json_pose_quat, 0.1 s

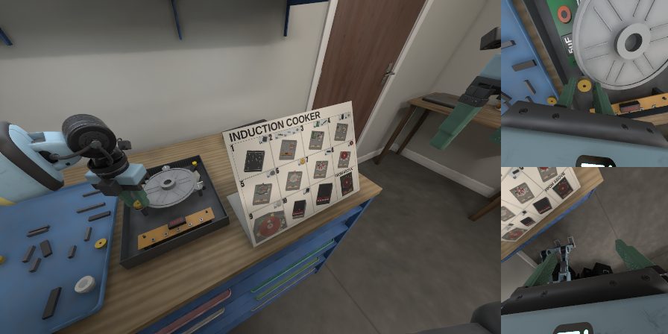R 402 -420 1155, 0 0 -100, 0 -100 0, 110. L 531 264 930, 1 0 -100, -16 -99 0, 32. Base. Camera 203 -11 1304, 75 -10 -65, -13 -99 0
{"right": {"position": [0.402, -0.420, 1.155], "rotation": [0.000, 1.000, 0.000, 0.001], "gripper": 0.110}, "left": {"position": [0.531, 0.264, 0.930], "rotation": [0.000, -0.997, 0.082, -0.003], "gripper": 0.032}, "base": [0.000, 0.000, 0.000]}

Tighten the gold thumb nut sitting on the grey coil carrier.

{"left": {"position": [0.531, 0.263, 0.929], "rotation": [0.001, -0.988, -0.153, -0.003]}}
